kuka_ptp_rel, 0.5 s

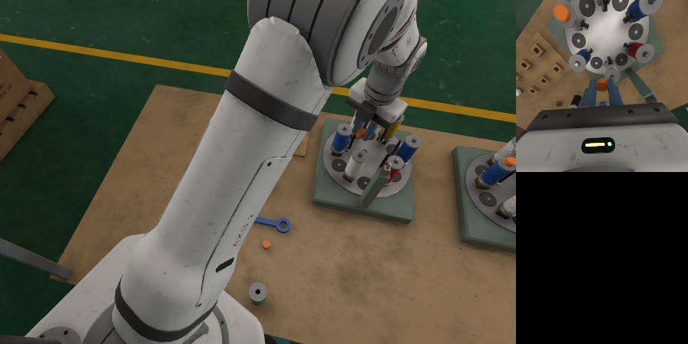R joints 3 40 93 0 48 5, 641 -35 1020, -1 0 -100, -15 -99 0, 21. Torso joints 611. Base. Camera 130 -116 1605, 40 31 -86, 60 -80 -1

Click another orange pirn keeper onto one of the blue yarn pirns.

PTP_REL {A1 7.09, A2 14.68, A3 -26.02, A4 0.00, A5 11.32, A6 -7.09}
GRIP(0.0)
